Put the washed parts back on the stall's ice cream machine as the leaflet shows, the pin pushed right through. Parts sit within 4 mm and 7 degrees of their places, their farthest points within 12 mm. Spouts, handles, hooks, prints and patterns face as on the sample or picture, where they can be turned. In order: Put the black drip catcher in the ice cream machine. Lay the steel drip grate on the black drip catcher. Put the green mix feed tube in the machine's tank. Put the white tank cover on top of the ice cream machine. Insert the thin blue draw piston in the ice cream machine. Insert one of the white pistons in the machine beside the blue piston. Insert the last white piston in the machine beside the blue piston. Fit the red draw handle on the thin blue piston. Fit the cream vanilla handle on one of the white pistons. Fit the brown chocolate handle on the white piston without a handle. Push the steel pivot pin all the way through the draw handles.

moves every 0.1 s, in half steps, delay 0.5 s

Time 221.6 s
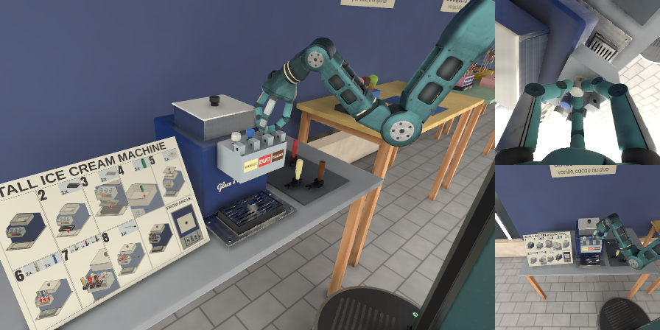C528 R514577454470595496563517424016t500484651i514508650m485509651e595563431

R500480500t500499499i501500499m499501499
R501466502499506503500t500495500i505503500m494503500
R501464506496512505500t500490501i511506501m490506501
R505474513494522506500t500491501
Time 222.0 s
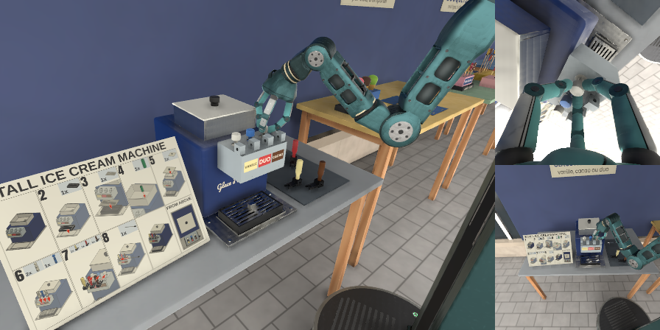C528 R515577454470595496563516424020t500481652i516509651m484509652e596563430

R509490525492532507500t500494500
R514500534490538507500t500497501
R516504537491538509500i501501501
R518508541491538509500
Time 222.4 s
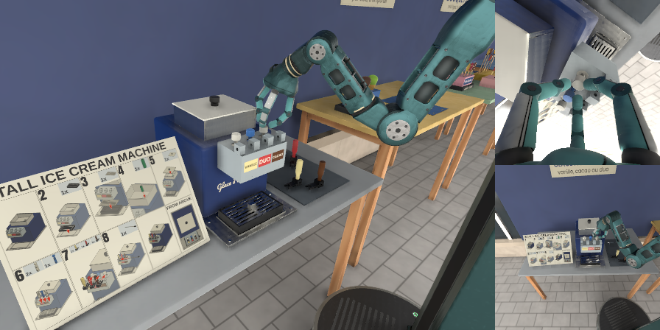C528 R515572454468595496560517422028t500477651i518511651m480511652e594562431

R519514542491538509500
R519518544492538507500
R522522545492538507500
R523524547492540507500
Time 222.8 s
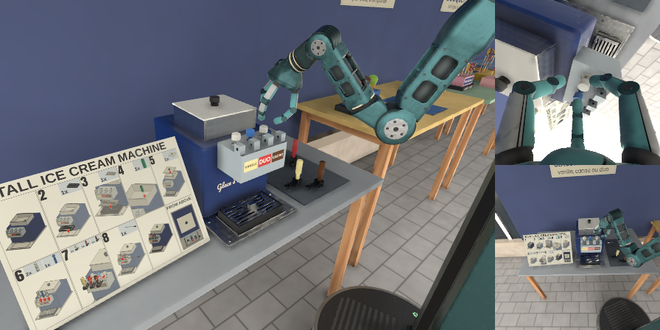C528 R517570460463593498540514410045t500469652i527515652m473515652e593562432

R522526549495540507500
R521528548495538507500
R524530548495538507500
R524532548494538506500
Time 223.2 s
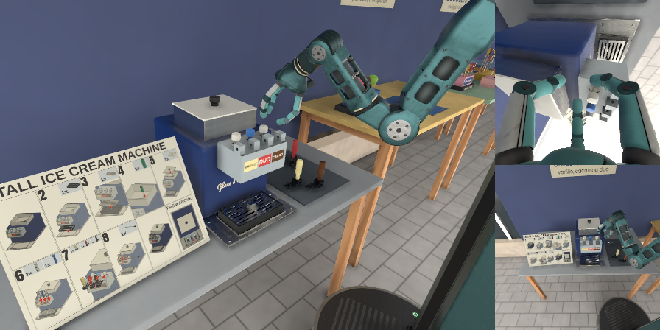C528 R520573469457590503514510401046t500469653i527516653m473515652e596563433

R524532548494540506500
R524532548495540507500
R524532548495540507500
R525534550495538507500
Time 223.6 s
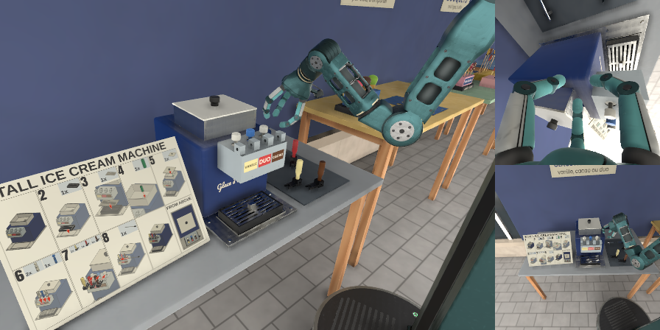C528 R525578479454588511485505401046t500469653i527516653m473515652e600564433

R524532548495538507500
R526534547495540507500
R524534548496540505500
R525534550496538505500
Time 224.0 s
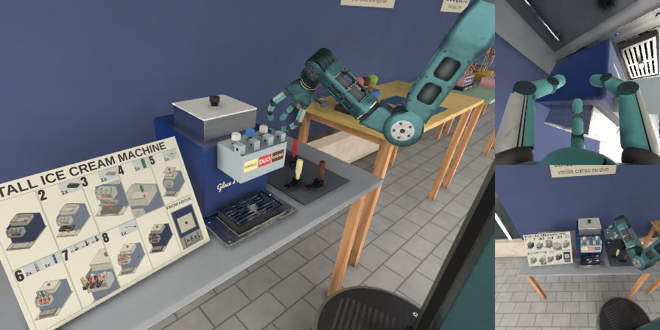C528 R530585489454587520458499409046t500469653i527516653m473515652e602564434

R525532550495538507500
R526534547495540507500
R524532548497540506500
R524532548497540506500
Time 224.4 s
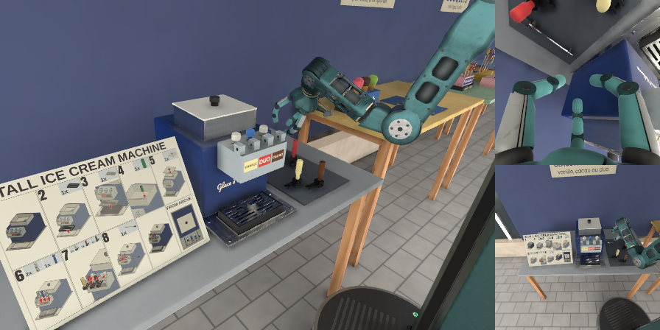C528 R535592499457585529435493425046t500469653i527516653m473515652e602564436

R524534548495538507500
R524534548496538509500
R527532549498540508500
R527532549497540506500
